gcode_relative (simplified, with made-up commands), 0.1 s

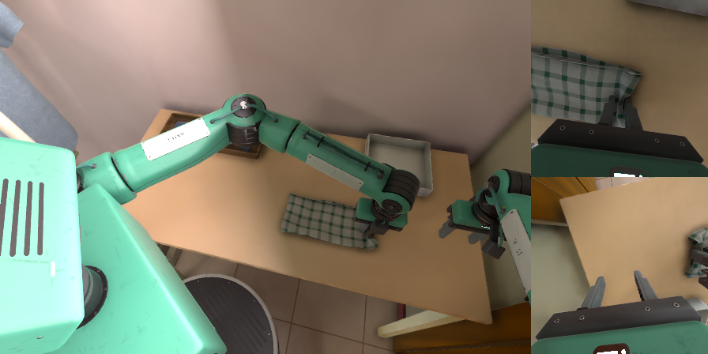R 692 -325 82, 0 0 -100, -56 83 -1, 54. L 586 -167 13, -3 4 -100, 56 -83 -5, 18. Base. Camera 211 -235 751, 32 44 -84, 75 -66 -6

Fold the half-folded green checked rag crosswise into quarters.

T2 G91 G1 X-1.4 Y2.1 Z0.1 A0.4 B0.4 C0.0 S12.9
